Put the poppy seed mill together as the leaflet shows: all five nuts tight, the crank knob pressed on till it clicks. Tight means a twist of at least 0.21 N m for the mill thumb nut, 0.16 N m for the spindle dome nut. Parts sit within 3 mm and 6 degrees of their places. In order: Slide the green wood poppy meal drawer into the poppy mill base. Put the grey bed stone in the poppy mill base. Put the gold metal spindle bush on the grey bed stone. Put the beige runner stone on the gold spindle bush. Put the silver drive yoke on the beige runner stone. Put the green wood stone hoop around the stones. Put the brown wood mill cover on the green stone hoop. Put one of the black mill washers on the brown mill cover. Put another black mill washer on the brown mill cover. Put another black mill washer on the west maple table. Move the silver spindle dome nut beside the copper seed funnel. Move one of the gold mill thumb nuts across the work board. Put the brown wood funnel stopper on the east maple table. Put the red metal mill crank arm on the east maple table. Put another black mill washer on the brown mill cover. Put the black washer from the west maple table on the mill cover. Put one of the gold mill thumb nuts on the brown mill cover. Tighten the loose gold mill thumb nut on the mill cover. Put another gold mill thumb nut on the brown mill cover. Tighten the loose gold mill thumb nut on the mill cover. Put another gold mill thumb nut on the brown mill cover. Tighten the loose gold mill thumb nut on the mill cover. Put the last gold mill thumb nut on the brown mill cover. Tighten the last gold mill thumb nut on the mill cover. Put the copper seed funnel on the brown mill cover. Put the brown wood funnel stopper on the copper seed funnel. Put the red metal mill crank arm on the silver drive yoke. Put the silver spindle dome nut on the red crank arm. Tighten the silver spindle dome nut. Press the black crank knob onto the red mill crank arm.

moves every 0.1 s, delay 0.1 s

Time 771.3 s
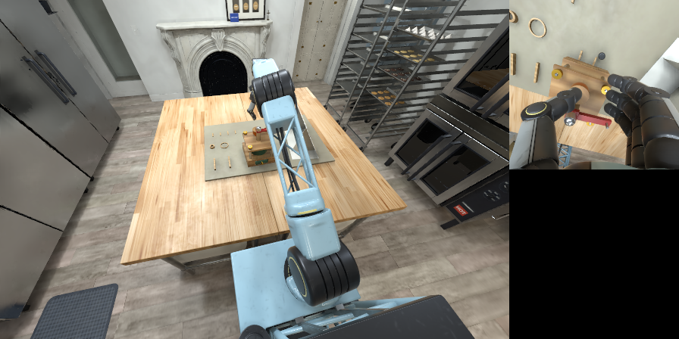C550 R507655491501600499588500548042t500466676i530531678m500532678r470531678e515566378

R500541524501514500500
R499549515501509500500
R499553507
R500553502
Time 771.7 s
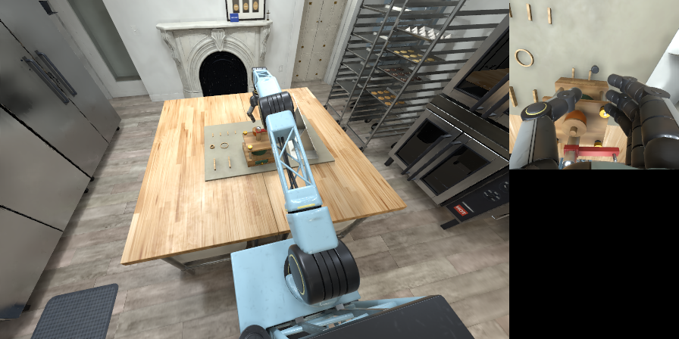C550 R506671501501600499596500528042t500466676i530531678m500532678r470531678e518587388

R500551500
R500544500
R500533500
R500519500
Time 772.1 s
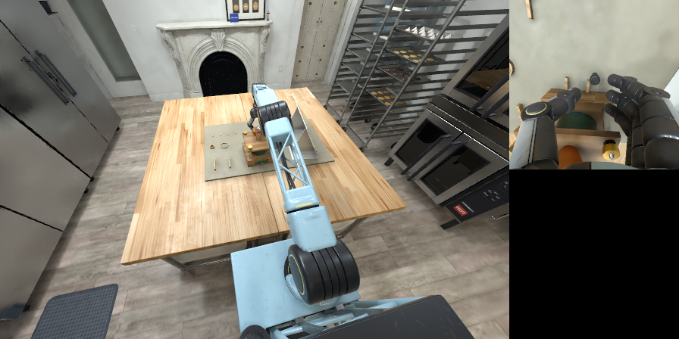C550 R506692502500600500596500527042t500466676i530531678m500532678r470531678e518596391

R500508499
R500502499
hold
hold
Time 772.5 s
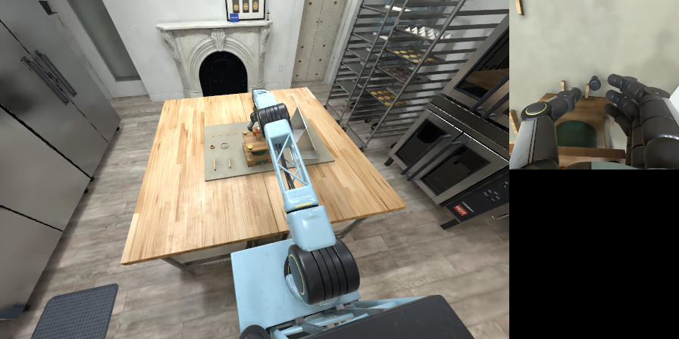C550 R506697502500600500596500527042t500466676i530531678m500532678r470531678e517598391

hold
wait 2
R500509500
R501518501
R501523501
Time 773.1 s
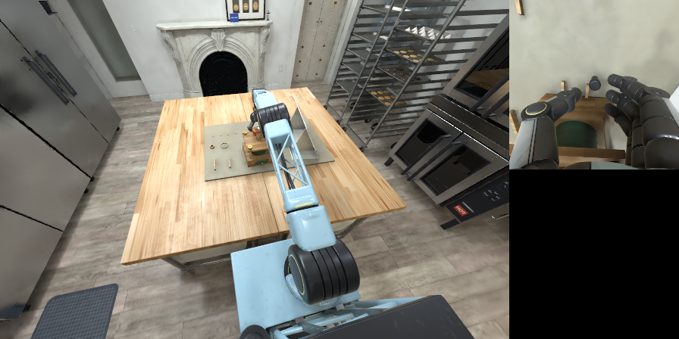C550 R506698502500600500596500527042t500466676i530531678m500532678r470531678e517598392

R501521501
R500516499
R500511500
hold
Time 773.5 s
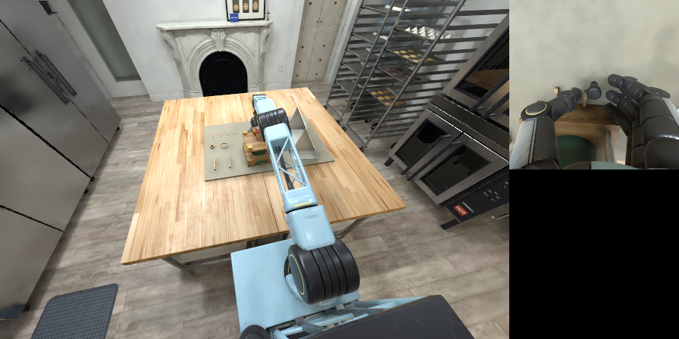C550 R507707502500600500596500527042t500466676i530531678m500532678r470531678e518604393

R500502500
hold
hold
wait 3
Rt500503500i500497500m500497500r500497500
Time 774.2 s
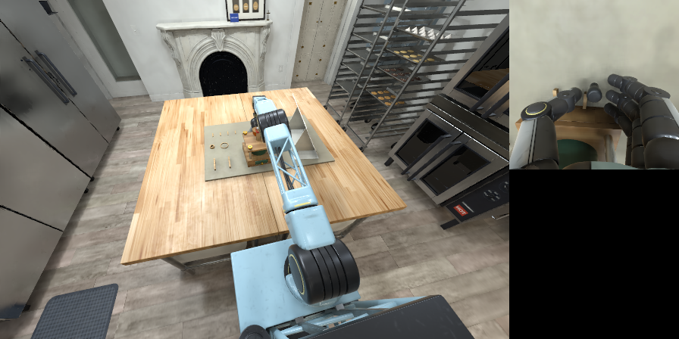C550 R507709502500600500596500527042t500466676i530531678m500532678r470531678e518605393

Rt500506500i500494500m500494500r500494500
Rt500510500i500491500m500491500r500491500
Rt500501500i500500501m500500501r500500501
Rt500505499i500498500m500498500r500498500
Rt500502500i500498500m500498500r500498500
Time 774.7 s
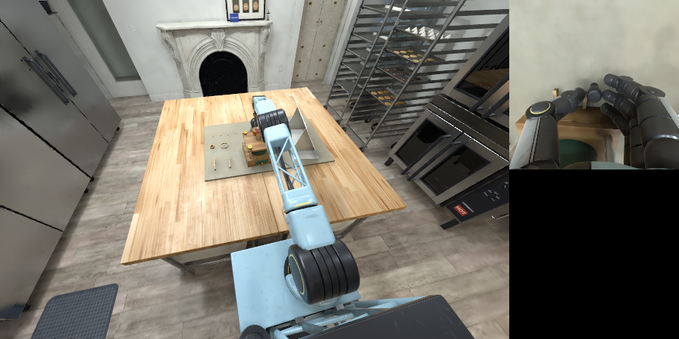C550 R507709502500600500596500527031t500472676i530526678m500526678r470526678e518604393

Rt500504500i500495500m500495500r500495500
Rt500501501i500499500m500499500r500499500
Rt500504499i500498499m500498499r500498499
Rt500509497i500496498m500495498r500496498
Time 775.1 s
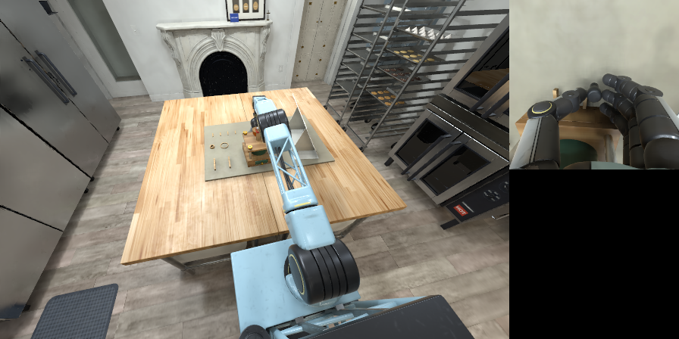C550 R507709502500600500596500527026t500475676i530523678m500524678r470523678e518604393

Rt500512495i500494498m500493498r500494498
Rt500510496
Rt500509497i500496499m500490497r500496499
Ri500498500m500488497
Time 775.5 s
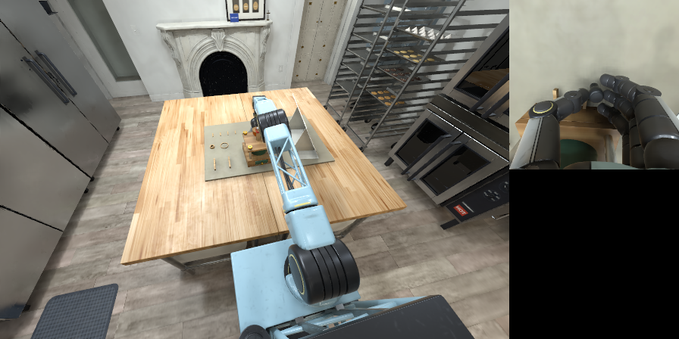C550 R507709502500600500596500527023t500479674i530517676m500525678r470517676e518604393

hold
Ri500499500
Rt500507498m500487496r500499500
R500497500
R500491500t500506498
R500482500t500506499m500488497
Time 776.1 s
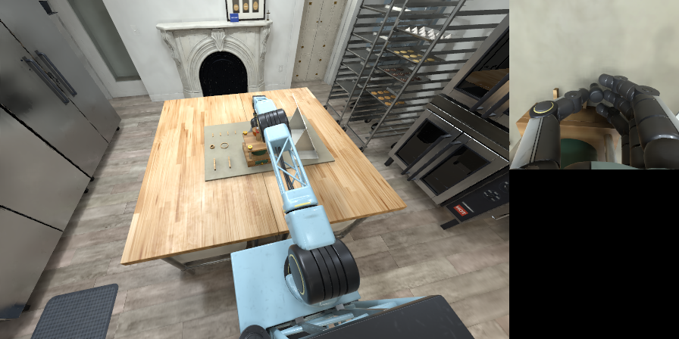C550 R507708502500600500596500527023t500480674i530516676m500525679r470515676e518604393

R500473500r500501501
R500463500t500505499i500500501
R500454499m500491498
R500447499t500504499i500501501
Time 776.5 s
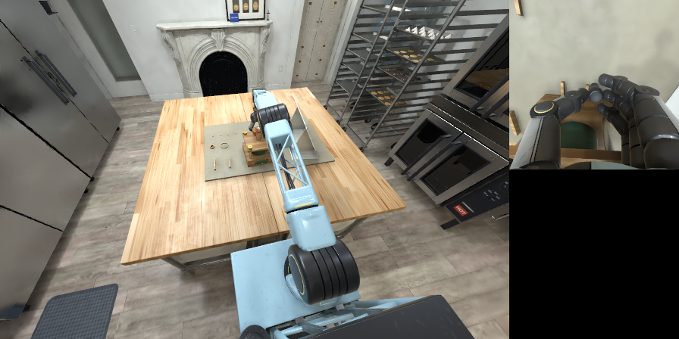C550 R507695502500600500596500527023t500479675i530516676m500525679r470516677e518598391

R500445499t500502500i500502501m500492498r500501501
R502446498499497500500t500501500i500503501m500493498r500502501
R505447495499493500500t500501500m500494498r500502501
R509452488500484500500t500501499i500502500r500502500
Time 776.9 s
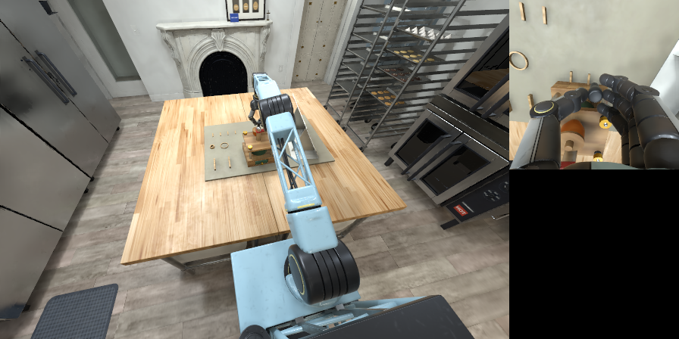C550 R507672502500600500595500530024t500477676i530518678m500524679r470517677e518587388

R514462480500473500500t500501499
R518471475499465500500t500501500i500501500m500496499
R520478473499462500500t500502499m500495498
R520480473500462500500t500505499i500499500m500494499r500499500
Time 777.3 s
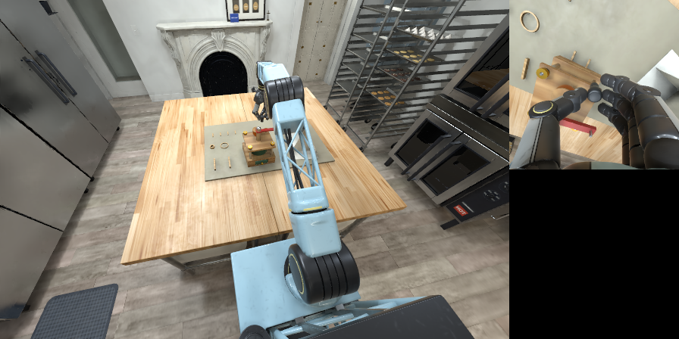C550 R513657493500600500575500566025t500476676i530519678m500524679r470519677e522569381

R519480472500463500500
R520480472499463500500
R520481473499462500500m500494498
R520482474500463500500t500503499
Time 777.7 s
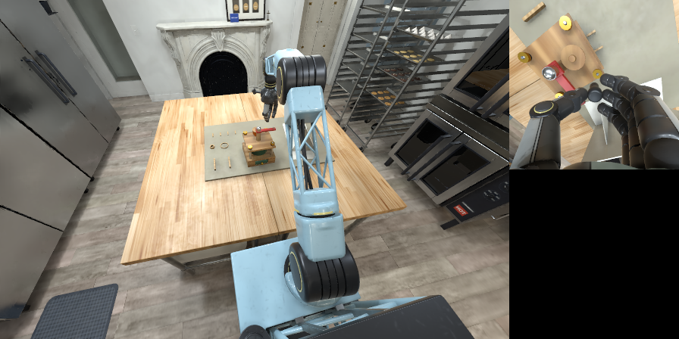C550 R521649481500600500529500596024t500477676i530518678m500524679r470518677e530552371

R518483474500465500500t500502499i500501500m500495498r500501500
R515490478499471499500
R511500486499480499500t500501500
R506506493499489500500t500502499
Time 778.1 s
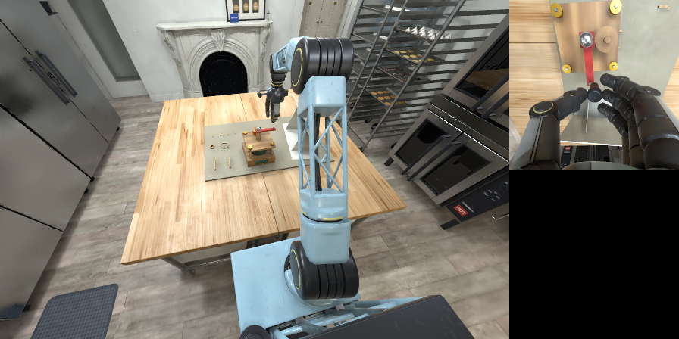C550 R528644471500600501482499598024t500476676i530519678m500524679r470519677e538540362

Rt500504499m500494499
Rr500499500
Ri500499500
hold
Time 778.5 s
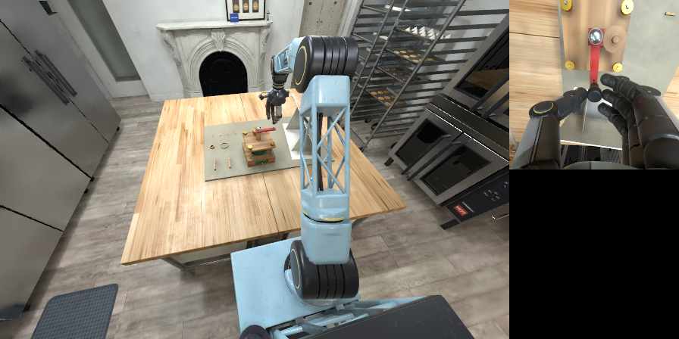C550 R529645470500600500476500597024t500476676i530519678m500523679r470519677e539539361

Rm500495498
Rt500503499i500501500r500501500
Rt500502499
Rm500496499
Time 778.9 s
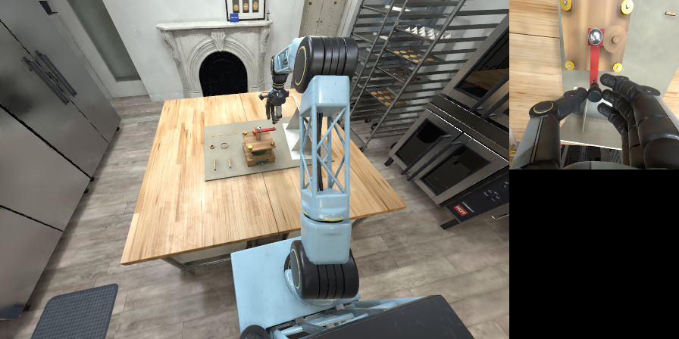C550 R529646470500600500476500597024t500477676i530519678m500524679r470518677e539539361

hold
Rt500504499i500499500m500494498r500499500
R500504499t500506499
R502511499i500498500
